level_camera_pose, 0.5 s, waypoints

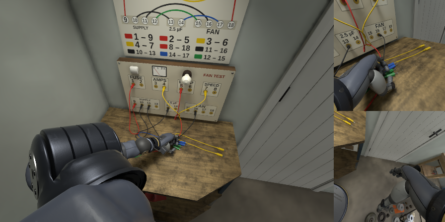R 361 568 -24, -7 99 -13, 68 14 72, 96, tips 15 -12 123, 21 106 124, 4 106 125, -13 107 122, -28 104 102. L 50 708 416, 50 86 -5, -47 23 -85, 6, tips 18 -31 107, 18 -62 108, 6 -43 74, -10 -40 66, -21 -39 60. Base. Head 49 46. Camera 728, 0 72 70, 100 0 0
R590642244493599487568514572096t500500500i500500500m500500500r500500500l500500500 L512677354550586495453523415006t500500500i500500500m500500500r500500500l500500500 B500500500 E500500

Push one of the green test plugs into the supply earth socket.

L515682354553585502458529414007r499500500l500500499 E499500
